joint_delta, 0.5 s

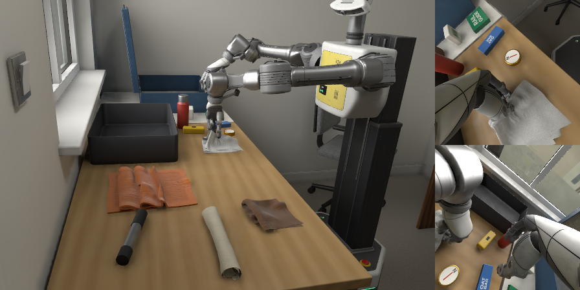R joints 56 77 -50 139 55 -83 77, 562 -266 195, 0 0 -100, 100 -2 0, 59, tips 12 13 134, 26 88 135, 7 89 136, -11 44 71. L joints 87 19 -85 89 89 -70 -7, 582 -83 35, 2 50 -86, 4 86 50, 0, tips 18 -45 133, 26 -62 135, 6 -60 135, -11 -47 61. Torso joints 639. Base. Camera 963 1309 551, -25 -90 -36, -97 25 5

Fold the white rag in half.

R500500500500500500500499t500500500i500500500m500500500r500500500 L496492501492497505498501t502480492i498512496m499510495r500501501 B500500500
